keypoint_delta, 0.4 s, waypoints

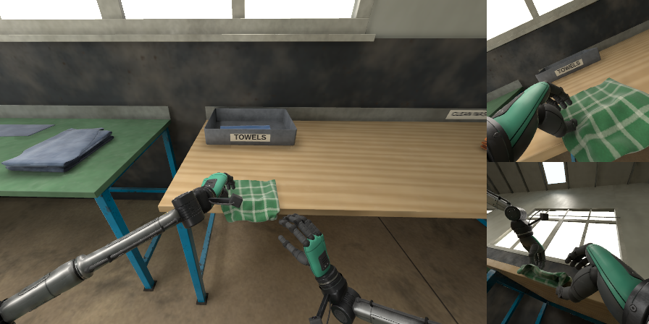R 114 453 350, -65 6 75, -1 -100 7, 53, tips 15 13 125, 21 81 125, 4 81 125, -12 81 121, -27 83 109. L -42 417 471, 32 84 44, -2 47 -88, 30, tips 15 -24 124, 21 -70 125, 4 -70 125, -12 -69 122, -27 -72 109. Base. Head 0 20. Camera 444, 0 53 85, 100 0 0

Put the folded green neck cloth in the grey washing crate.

R492500502500489501500511499t500510499i500496500m500498500r500496500l500496500 L501498502498503494498497506t498505501i500500500m500500500l500499500 B500501499 E500500
